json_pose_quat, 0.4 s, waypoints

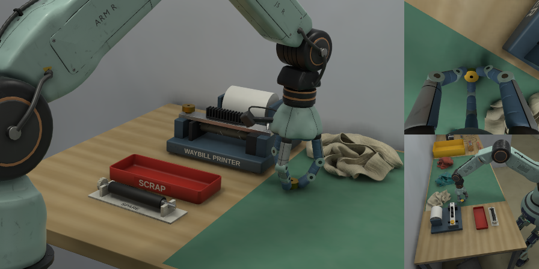R 440 -354 18, -2 1 -100, 93 -35 -2, 21, tips 0 -18 147, 16 9 146, -17 9 146. Base. Camera -737 -372 519, 93 15 -34, 17 -98 4
{"arm": {"position": [0.440, -0.354, 0.018], "rotation": [0.009, -0.823, -0.568, 0.006], "gripper": 0.021, "thumb": [0.000, -0.018, 0.147], "index": [0.016, 0.009, 0.146], "middle": [-0.017, 0.009, 0.146]}, "base": [0.000, 0.000, 0.000]}

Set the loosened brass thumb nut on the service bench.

{"arm": {"position": [0.440, -0.354, 0.024], "rotation": [0.009, -0.822, -0.569, 0.005], "gripper": 0.029, "thumb": [0.000, -0.023, 0.147], "index": [0.020, 0.011, 0.146], "middle": [-0.021, 0.011, 0.147]}}
